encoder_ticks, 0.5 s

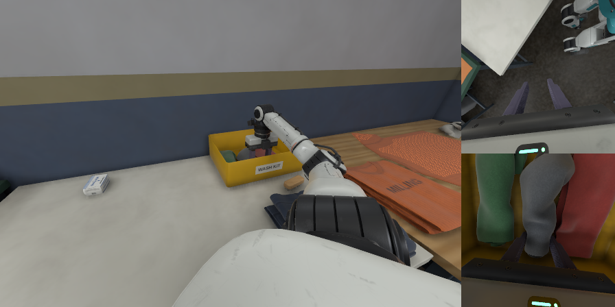R joints -17 71 47 67 61 -108 9, 256 -730 24, 0 0 -100, -73 -69 0, 60. L joints 96 72 -58 118 108 -112 -39, 365 315 221, 15 -10 -98, -99 -1 -15, 51. Torso joints 283. Base. Head -66 29. Camera 107 -83 460, 36 -80 -48, -91 -41 0
1853,2858,2579,2814,2742,825,2151,60,3145,2865,1388,3390,3282,773,1609,51,283,0,0,2048,1298,2373

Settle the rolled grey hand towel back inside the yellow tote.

1853,2858,2579,2814,2742,825,2151,86,3145,2865,1388,3390,3282,773,1609,51,283,0,0,2048,1298,2373
